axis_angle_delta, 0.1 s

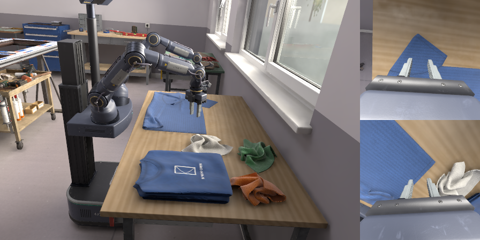R 571 -228 912, 5 3 -100, 72 -69 2, 36. L 663 269 910, 36 0 -93, 1 -100 0, 40. Base. Camera 475 -1457 1421, 1 91 -41, 100 1 7

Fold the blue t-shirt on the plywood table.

right position: 0.9 -0.1 -1.0; rotation: -0.11 0.10 0.99 8.5; gripper: 3.4
left position: 1.1 0.1 -1.0; rotation: 0.24 -0.97 -0.02 0.5
